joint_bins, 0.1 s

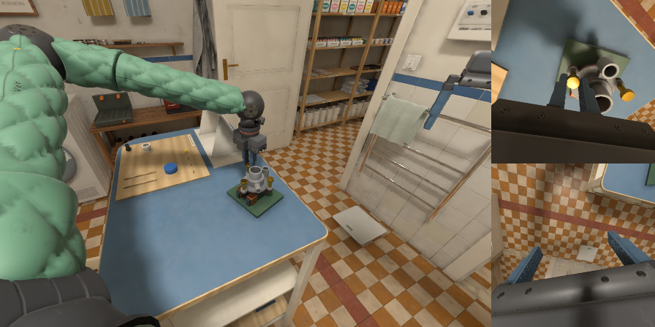R joints 111 51 -81 119 -66 105 -93, 598 -188 1215, 0 0 -100, 24 97 0, 110. L joints -56 125 53 122 102 -73 -138, 650 273 965, 0 -1 -100, -30 -96 1, 20. Torso joints 597. Base. Head 26 36. Camera 141 40 1372, 73 35 -59, 44 -90 0

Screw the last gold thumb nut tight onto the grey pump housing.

128 128 128 128 128 128 128 255 131 130 124 127 131 129 120 82 127 128 128 128 128 128
